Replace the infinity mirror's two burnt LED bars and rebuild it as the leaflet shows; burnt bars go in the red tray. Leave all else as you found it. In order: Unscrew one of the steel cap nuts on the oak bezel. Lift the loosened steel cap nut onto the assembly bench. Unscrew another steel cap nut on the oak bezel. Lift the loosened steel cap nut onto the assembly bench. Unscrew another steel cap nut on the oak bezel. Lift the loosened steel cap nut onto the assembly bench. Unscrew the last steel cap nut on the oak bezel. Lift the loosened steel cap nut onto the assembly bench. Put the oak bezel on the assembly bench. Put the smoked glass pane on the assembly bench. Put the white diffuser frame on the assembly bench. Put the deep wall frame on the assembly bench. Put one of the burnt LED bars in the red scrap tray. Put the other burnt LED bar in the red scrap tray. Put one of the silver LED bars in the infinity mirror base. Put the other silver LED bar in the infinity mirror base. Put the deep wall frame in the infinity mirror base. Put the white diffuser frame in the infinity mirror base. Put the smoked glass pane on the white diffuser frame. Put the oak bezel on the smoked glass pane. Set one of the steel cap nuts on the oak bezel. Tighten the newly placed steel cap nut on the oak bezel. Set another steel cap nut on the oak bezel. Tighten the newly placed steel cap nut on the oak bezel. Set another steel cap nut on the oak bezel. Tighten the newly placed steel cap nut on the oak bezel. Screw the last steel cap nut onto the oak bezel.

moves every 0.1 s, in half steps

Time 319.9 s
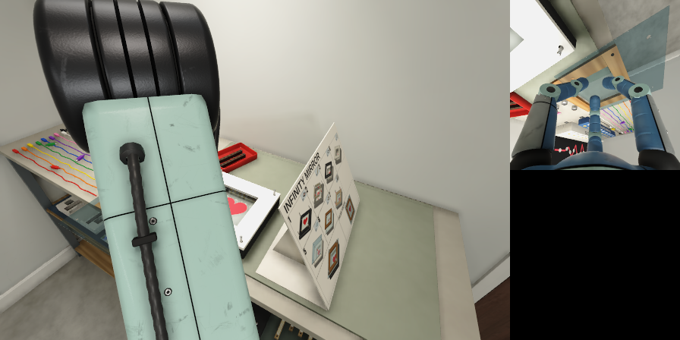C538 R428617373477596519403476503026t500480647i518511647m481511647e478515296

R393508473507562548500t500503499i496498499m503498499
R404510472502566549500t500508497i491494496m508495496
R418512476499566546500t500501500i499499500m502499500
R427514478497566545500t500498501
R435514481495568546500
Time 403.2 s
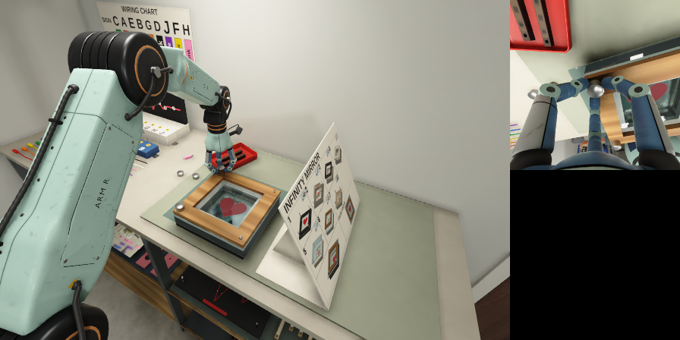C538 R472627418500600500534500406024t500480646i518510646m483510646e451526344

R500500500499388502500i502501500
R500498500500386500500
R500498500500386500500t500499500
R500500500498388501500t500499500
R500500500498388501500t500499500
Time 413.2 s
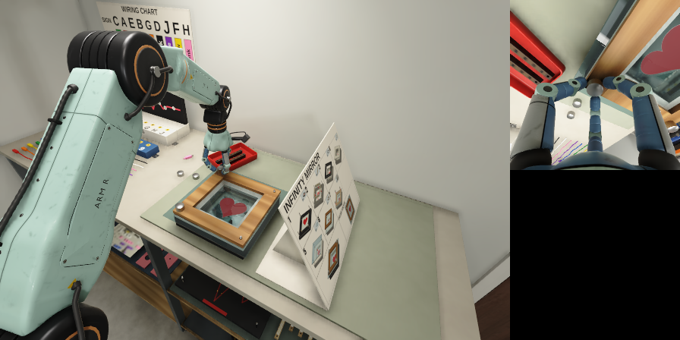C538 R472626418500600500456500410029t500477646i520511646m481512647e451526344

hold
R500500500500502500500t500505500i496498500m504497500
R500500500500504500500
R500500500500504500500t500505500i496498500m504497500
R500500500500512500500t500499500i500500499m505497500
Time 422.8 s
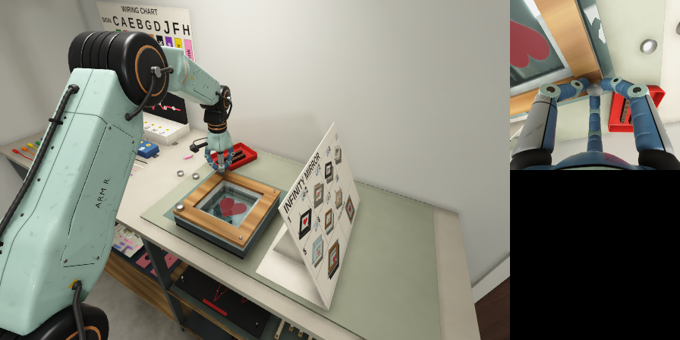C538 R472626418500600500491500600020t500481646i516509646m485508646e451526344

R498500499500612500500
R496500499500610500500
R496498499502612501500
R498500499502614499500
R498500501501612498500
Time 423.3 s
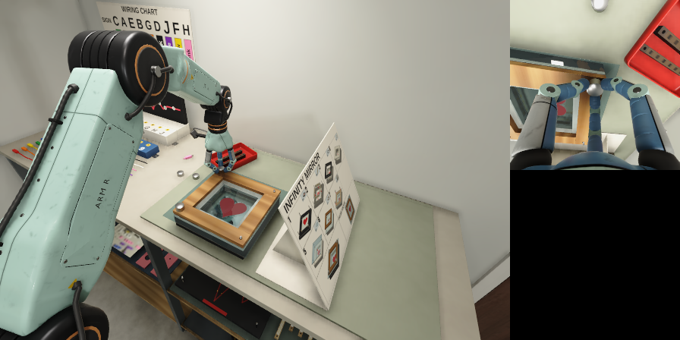C538 R472626418500600500583500556020t500482646i516509646m485509646e451526343

R498498501500610500500
R498500501502612501500
R498500501502612501500
R498498501502612499500
R498500501501612498500
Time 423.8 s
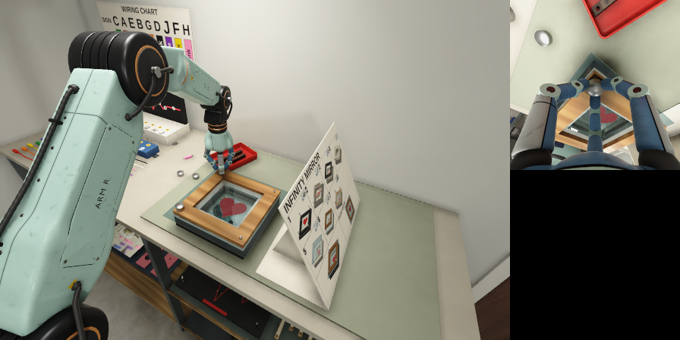C538 R472626418500600500590500457020t500482646i516509646m485509646e451526343

R498500501502614501500
R499498502502612501500
R499498502501610498500
R499500502501612498500
R500500500502588499500
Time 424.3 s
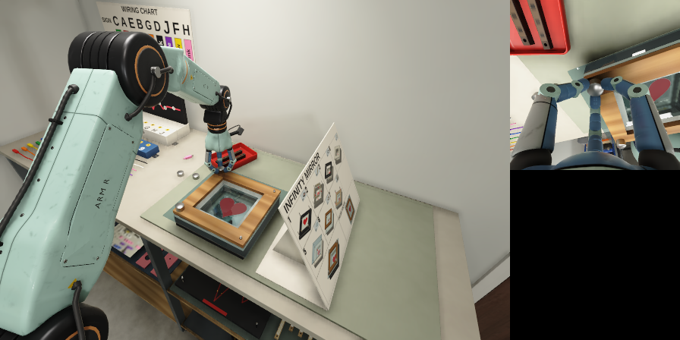C538 R472626418500600500507500400020t500482646i516509646m485509646e451526344

R500498500500542500500
R500498500500512500500
hold
hold
R500500500500496500500t500507497i491495495m509494495
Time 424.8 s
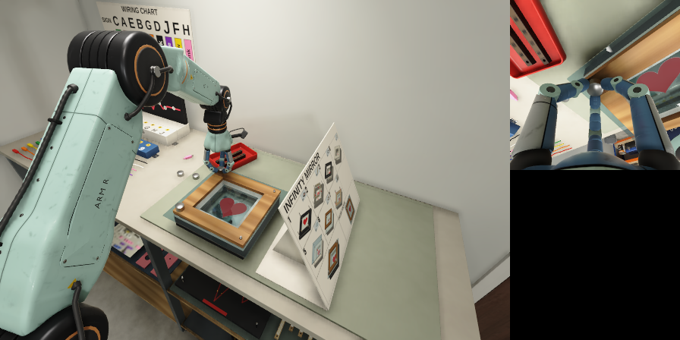C538 R472626418500600500488500401020t500482646i516509646m485509646e451526343

R500500500500486500500t500501500i499500500m501500500
R500498500500450500500t500498500i502501500m498501500
R500500500500410500500t500498500i502501500
R500500500498390499500
R500500500498388499500m500501500
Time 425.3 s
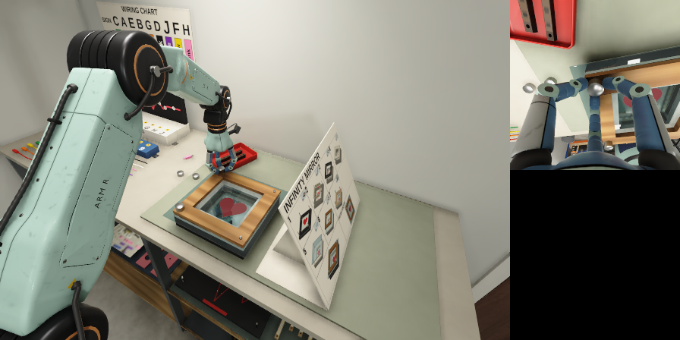C538 R472626418500600500545500411025t500479646i519511646m483510647e451526343

R500500500499388502500
R500500500499388502500
R500500500500390500500
R500500500500388500500
R500500500498388501500
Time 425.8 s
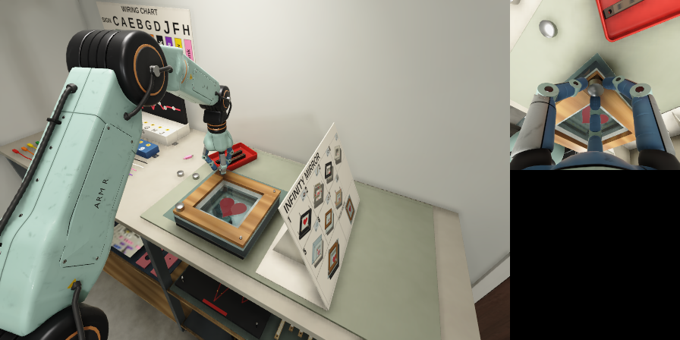C538 R472626418500600501600500494026t500479646i519511646m482511647e451526343

R500500500498386501500
R500500500500388500500m500500499
R500500500500388500500
R500500500498388501500
R499502502498390501500m501499500
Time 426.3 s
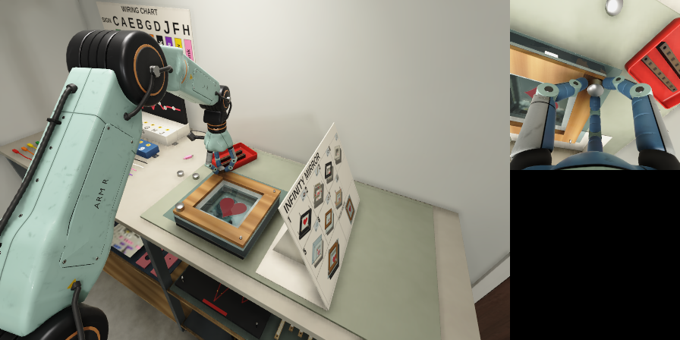C538 R472626418500600500554500584026t500479646i519511646m482511646e451526343

R499500502500388500500
R500500500500386500500
R500500500498386501500
R500500500498388501500m502500500
R500500500500388500500m502500499
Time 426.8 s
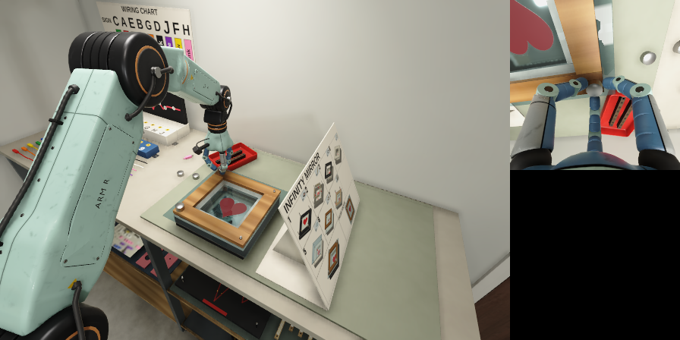C538 R472626418500600500453500588026t500479646i519511646m482510647e451526344

R500500500500388500500m502500499
R500500500500388500500
R500500500498388501500
R500500500498388499500
R500500500500390500500
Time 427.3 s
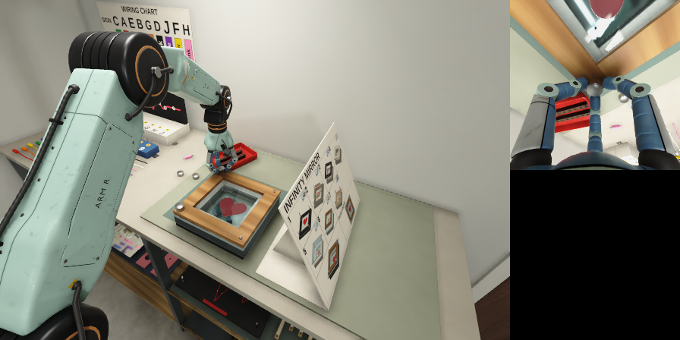C538 R472626418500600500400500503026t500479646i519511646m483510646e451526344

R498500499499388502500
R500500500499388502500m500500501
R500500500500388500500
R500500500500396500500m499500500
R500500500500436500500m498501500
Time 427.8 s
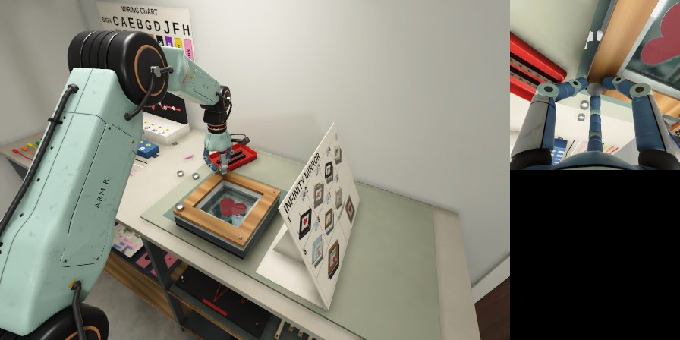C538 R472626418500600500447500415026t500479646i519511646m483510647e451526343

R500500500500478500500t500499500m497501500
hold
hold
hold
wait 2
R500502500
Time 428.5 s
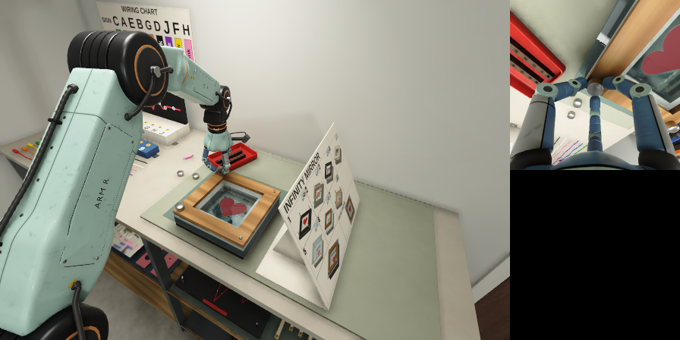C538 R472626418500600500455500411028t500478646i519511646m480511647e451526343

hold
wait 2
Rt500504501i497498501m504497500
R500500500500502500500
Rt500505500i496498500m505497500
R500500500500502500500t500500499i500500499m505498500
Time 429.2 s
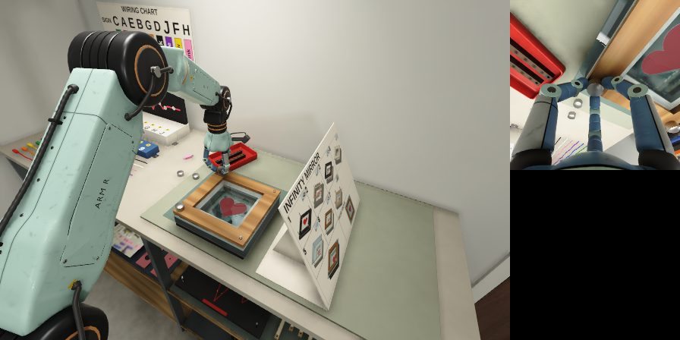C538 R472626418500600500454500411023t500480647i518510647m483509647e451526344

R500500500500504500500t500504498i496498498m503499498
R500500500500512500500t500507497i492495496m506496496
R500500500500548500500t500506498i493496497m504497497
R500500500500588500500
R500500500501604498500m504497498
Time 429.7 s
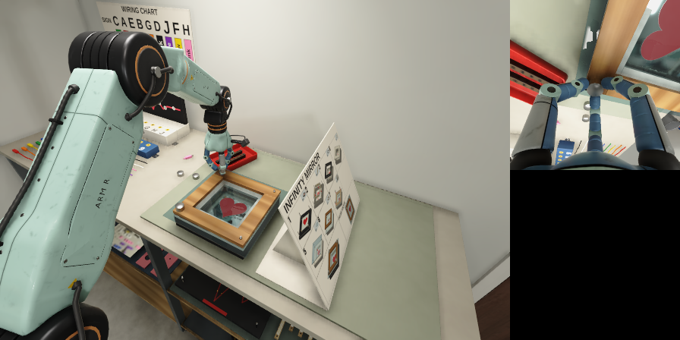C538 R472626418500600500425500433022t500481647i517510647m484509646e451526344

R501500498501608498500t500506498i492496497m505496497
R499500498500610500500t500507498m506495497
R498500499502610501500
R500500500500610500500t500507497m507496497
R500498500500608500500
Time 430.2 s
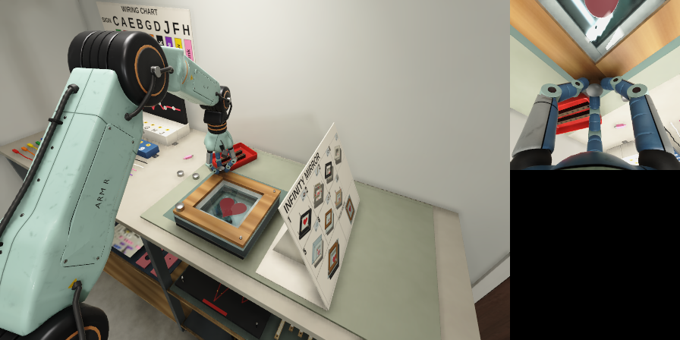C538 R472626418500600500404500529021t500481647i516509646m484509646e451526344

R500500500501610498500
R498500499502610499500
R498500499502610501500
R498500499500608500500
R498500499500610500500
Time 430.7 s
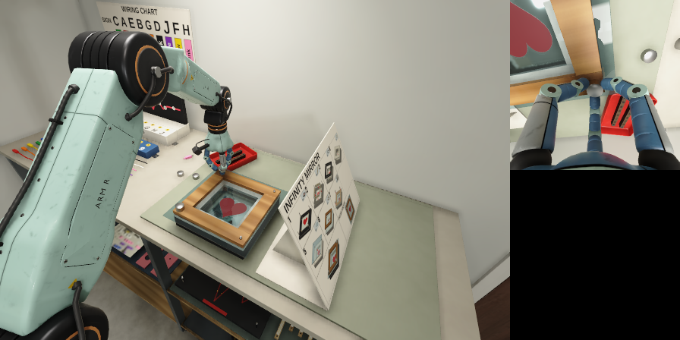C538 R472627418500600500475500597021t500481647i516509646m484509647e451526344

R498500499500612500500
R498498499502610501500
R498500499502608499500
R498500499501610498500
R500500500500608500500m507494496
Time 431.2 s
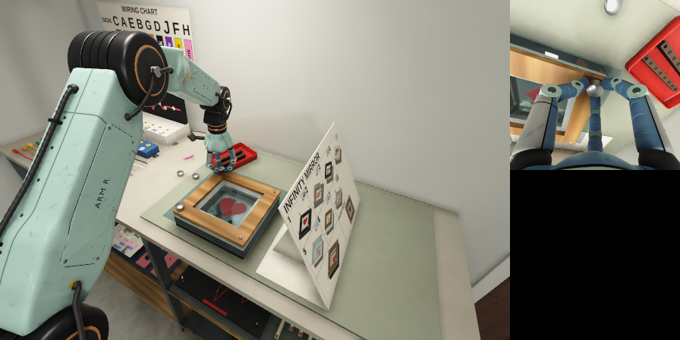C538 R472627418500600500571500570021t500482647i516510647m484510647e451526344

R500500500502610501500
R498500499502610499500
R498498501501610498500t500504498i494499498m504494497
R499500502500610500500i493501498m504493497
R500500500502610501500t500504499i492502498m504492497
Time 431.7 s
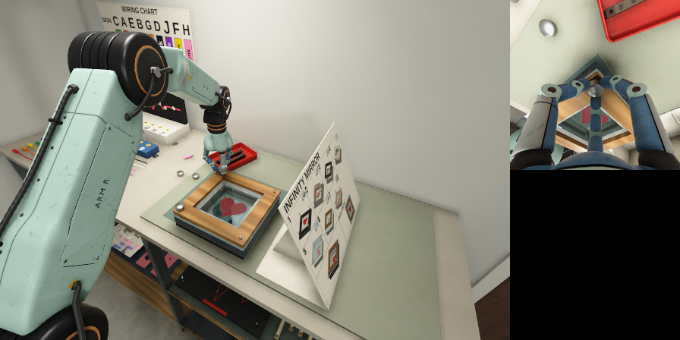C538 R472627418500600500597500475022t500482646i518508647m484511647e451526344

R501500498502602501500i493502498
R500500500500564500500i492501498m506493497
R500500500500522500500
R500500500500504500500i492499497m506496497
Ri491498497m507495497
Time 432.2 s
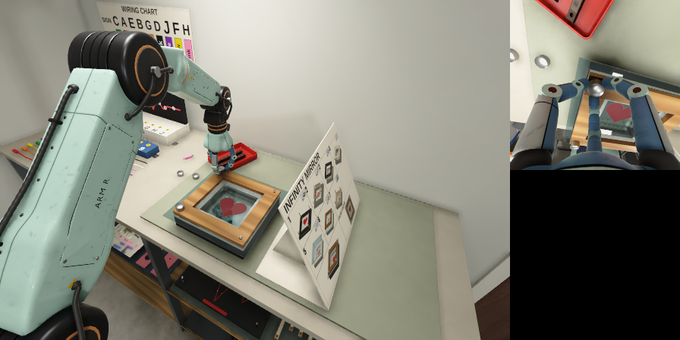C538 R472627418500600500574501432022t500482647i517510647m483508646e451526344

Rt500507497i488496495m510495495
R500500500500504500500t500512494i482493491m516491491
R500500500500512500500t500516492i477490487m521489488
R500500500501530498500m521489488
R500500500501550498500t500513494i480491489m518491490
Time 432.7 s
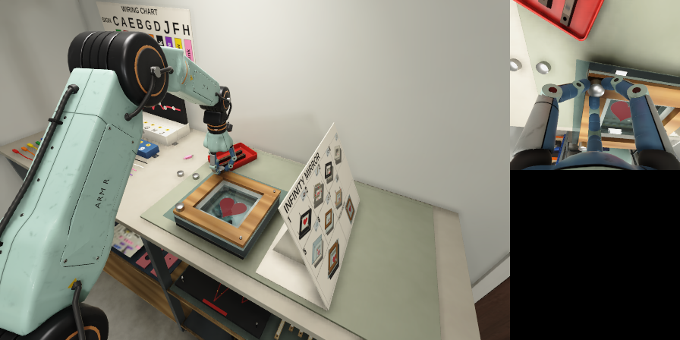C538 R472627418500600500562500421020t500483646i517510647m484508646e451526344

R500498500500562500500t500511495i482492491m516492492
R502498499500562500500t500510495i482493491m515493492
R501500498500540500500
R501500498500516500500t500512495i479495490m516490491
Rt500513493i476495488m517488489
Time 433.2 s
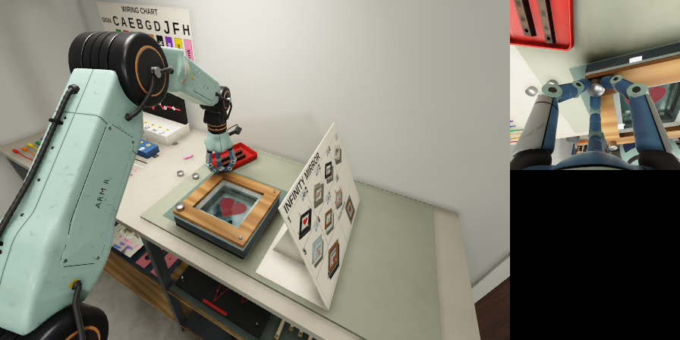C538 R472627418500600500530500404020t500483646i518508647m485509646e451526344

Rt500515493i475493487m519487488
Ri475493487
Rm520488488
R501498498500500500500i475494487
R501498498500504500500
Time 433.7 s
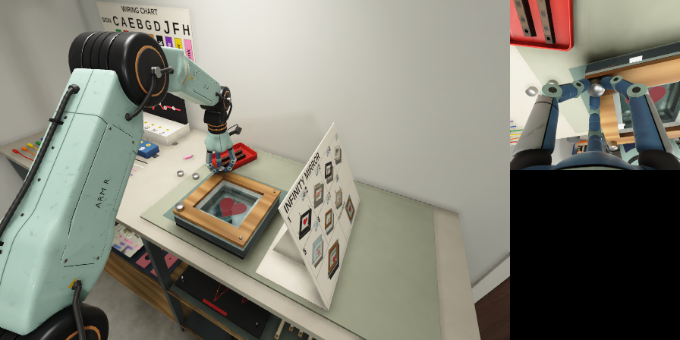C538 R472627418500600500529500404020t500483646i517509647m485508646e451526344

R501498498500510500500
R501498498500522500500
R501498498500534500500
R501498498501542498500
R501498498501540498500i474495487
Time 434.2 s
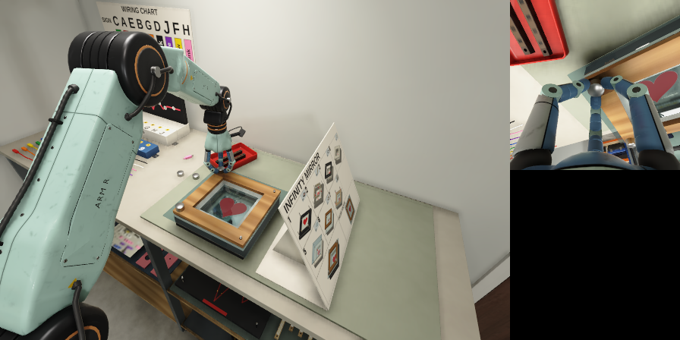C538 R472627418500600500502500400020t500483646i517509647m486510646e451526344

R501498498500522500500
Rm517485489
R501500498500502500500
Ri473496486m516484488
hold
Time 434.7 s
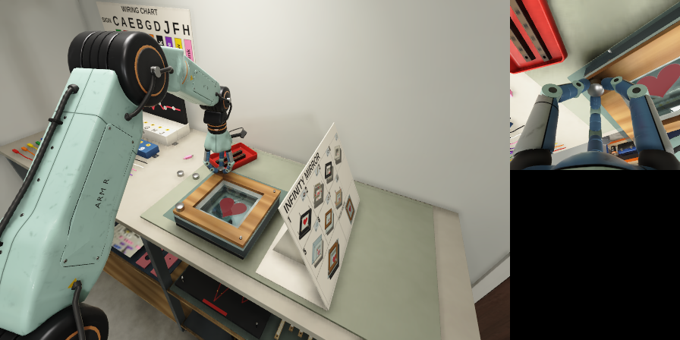C538 R472627418500600501496501400020t500483646i516510647m485509646e451526344

hold
R501498498500498500500t500508496i486495493m511492494
R501498498500488500500t500501500i500498500m502500500
R500500500498456499500t500498500i503499500m499502500
R500500500498422499500t500497500i504501500m498503500
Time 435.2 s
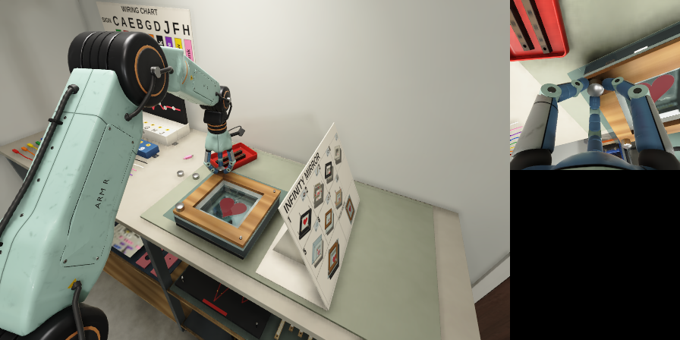C538 R472627418500600500519500402024t500480647i517512647m483510647e451526344

R500500500500406500500t500497499m498503499
R500500500499402502500i503501500
R500500500499402502500i501500500m499500500
R500500500500402500500t500499500m499500501
R500500500500402500500m499500501
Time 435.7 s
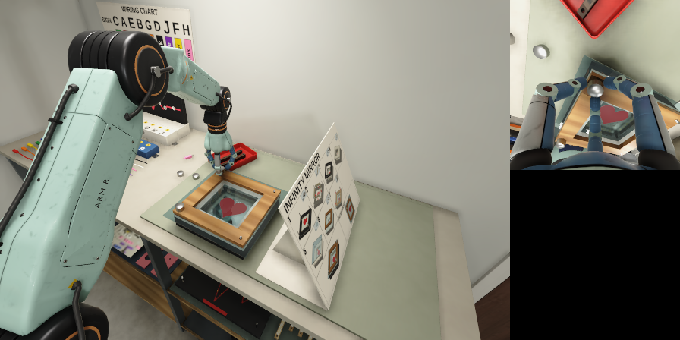C538 R472627418500600501590500456029t500478646i520512647m481512646e451526343

R500500500498408499500
R500500500498444499500i500499500
R500500500500480500500
hold
hold
Rt500504500i495497500m504497500
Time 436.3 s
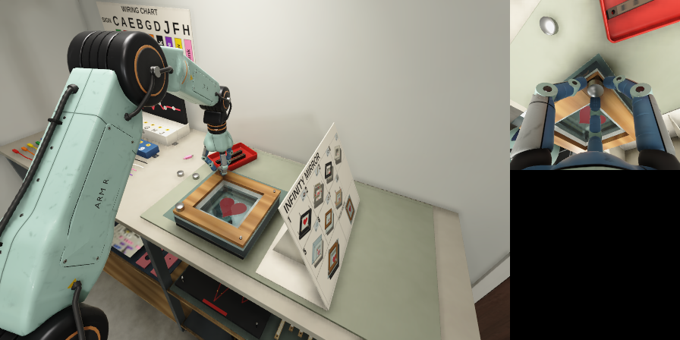C538 R472627418500600500599500489030t500477646i520511647m481512647e451526344

hold
Rt500504501i495497500m505497500
Rt500504500i499500499m500500499
Rt500505498i491495496m508495496
Rt500511494i484491491m516491491
R500500500t500515491i478487486m522487487
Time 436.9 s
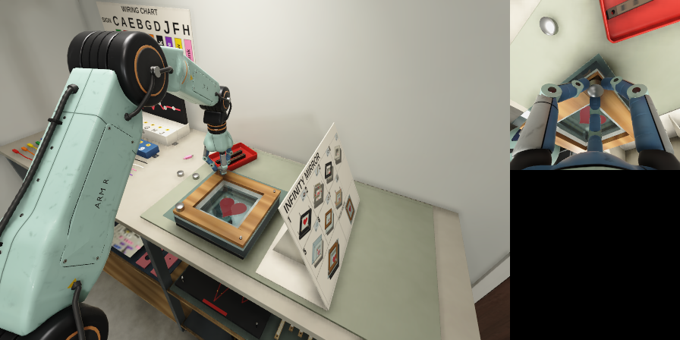C538 R472627418500600500599500488021t500482646i516509647m484509646e451526344

R500498500500504500500t500514492i479488487m521488488
R500498500500510500500t500514493
R500498500500520500500m520489488
R500498500500532500500
R500498500500540500500
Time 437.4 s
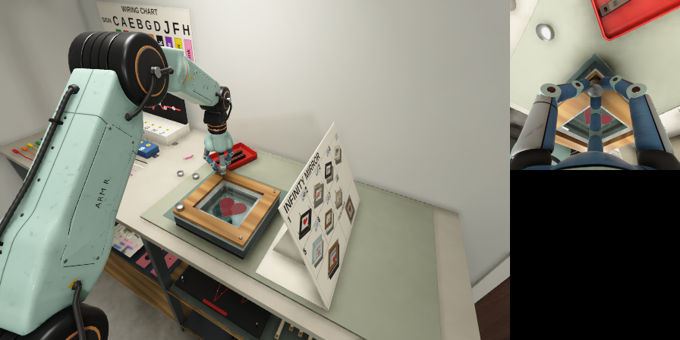C538 R472627418500600500596500474020t500483646i517507646m486510646e451526344

R500498500500540500500i478492488m518486488
R499498502502526501500
Ri476495488m516484489
R500498500500502500500
hold
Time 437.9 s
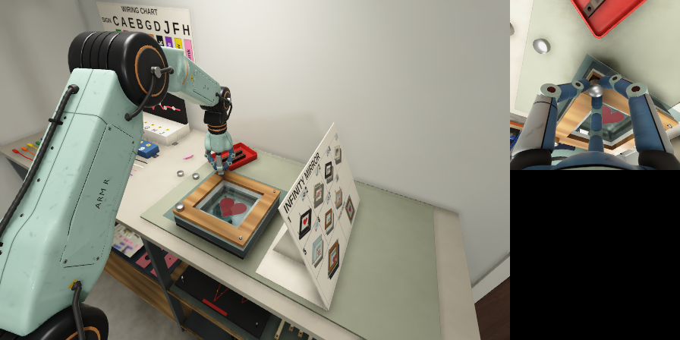C538 R472627418500600500589500455020t500483646i518506646m486511646e451526344

Ri475495487m516483488
Rt500509496i484495493m511490493
Rt500502499i496499499m503497499
R500496500500498500500t500498500i501500500m499501500
Rt500497500i503502500m497502500
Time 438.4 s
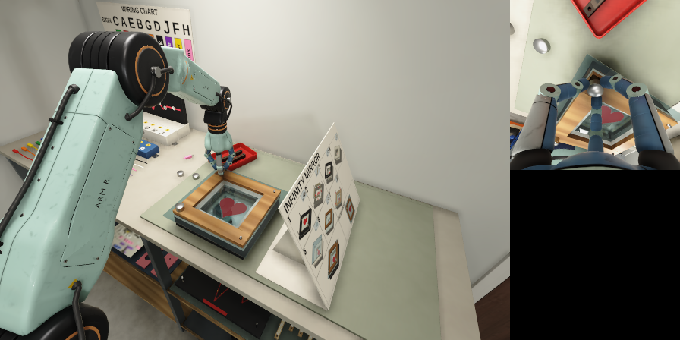C538 R472627418500600500590500456023t500481646i519507647m485512647e451526344

Rt500495500i505503500m495503500
Rt500494500i504505499m494502499
Rt500496501i502504500m496500500
R500496500i500503500m498499500
R500478500
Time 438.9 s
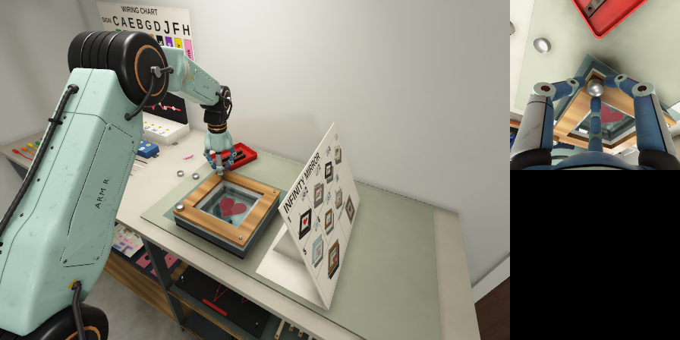C538 R472626418500600500590500456035t500475647i522512647m479514646e451526343

R495458503500490500500
R483444508500458500500m500499500
R464448515500428500500
R443472525498408499500
R426500530498398499500
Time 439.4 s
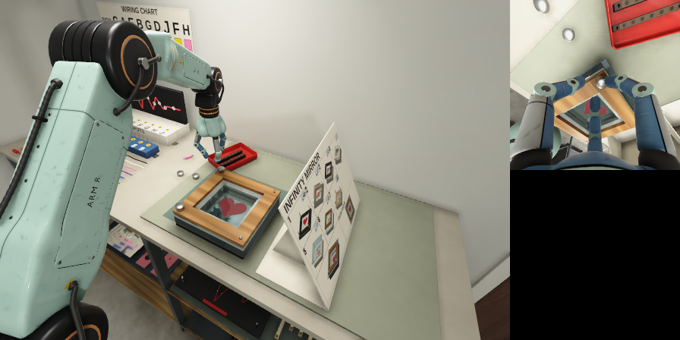C538 R465614421500600500600500502034t500475647i522513647m479513646e447523342

R419516534499394502500
R421524533499398502500
R421530533498396501500
R424534532500396500500
R426540530500396500500
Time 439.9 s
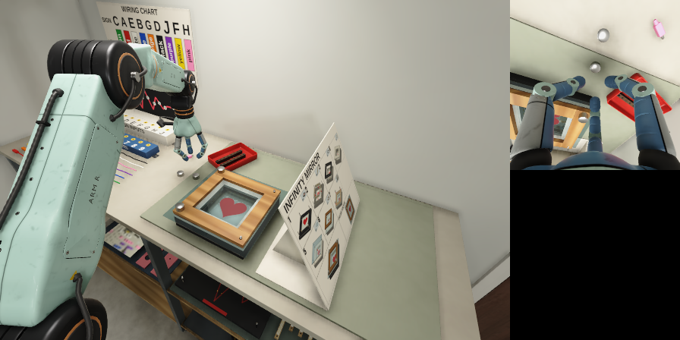C538 R443621430500600500553500585034t500475647i522513647m479512646e438531349

R429546527499396502500
R441556524499398502500
R457562519499406502500
R476554512500432500500
R489542503500458500500
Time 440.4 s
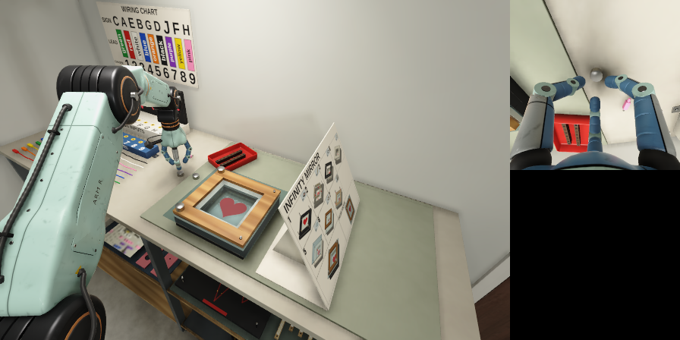C538 R429636436500600500470500595034t500475647i522513647m479512646e432542356

R496522501
R500506500502496501500
hold
hold
R502514501t500502499i498499499m501499499
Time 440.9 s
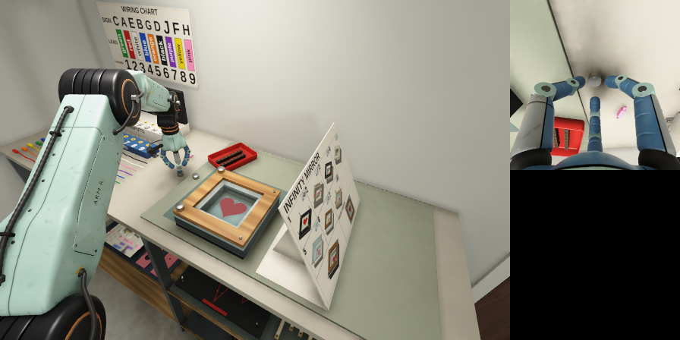C538 R429638436500600500462500593034t500475647i522513647m479512646e432542356

R503528503t500507498i492495497m508495497
R501534502t500504499i496498499m504498499
R500532500t500508497i490494496m510494496
R501520498t500497501i503502502m497502502
hold
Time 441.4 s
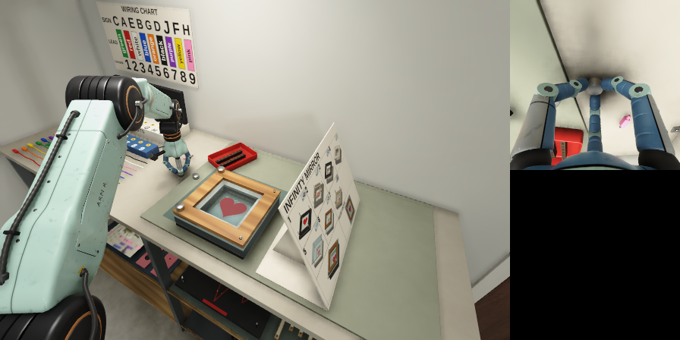C538 R429645436500600501462500593022t500480645i517509645m484509644e432546358

Rt500496502i504503502m495503503
Ri502501501
Rt500504500i496498500m504498500
Rt500506500
Rt500506500i495497500m505497500
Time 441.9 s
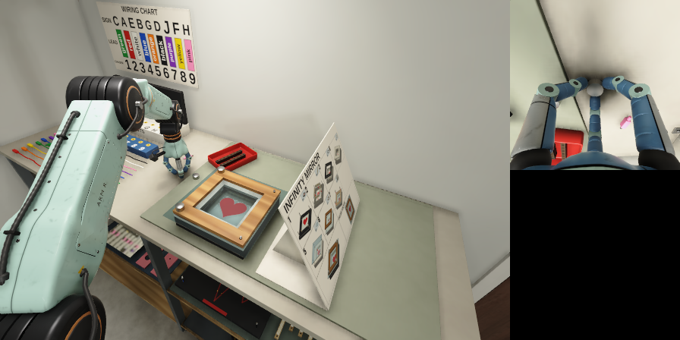C538 R429646436500600500462500593024t500480647i518510647m483510647e432546358

Rt500501500i499499500m505497500
Rt500504498i495497497m505497497
Rt500508496i489494494m510494494
R500498500t500510495i487493493m511493493
R500480500t500508496i490494495m509495495
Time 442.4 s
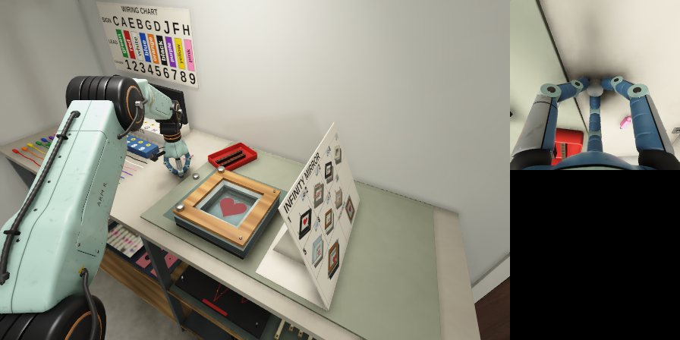C538 R429646436500600500462500593021t500481646i516510646m485509646e432546358

R504458499499496502500
R522442490499482502500t500507497m508495496
R544432480498468499500
R563432469498458499500
R576440462498454499500t500509496i489493494m510494495
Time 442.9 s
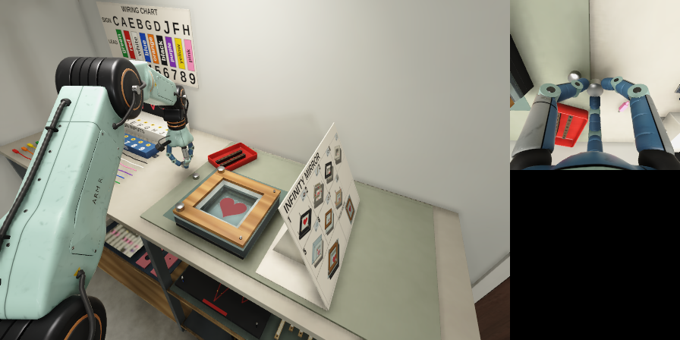C538 R438631432500600500443500582021t500481646i516510646m485509646e436535352

R583448460500450500500t500510496i487492494m512494494
R588450457500448500500t500511495i486492493m513493493
R588458455498444499500
R590464456498440499500
R592472456498436499500i487491493m512493494
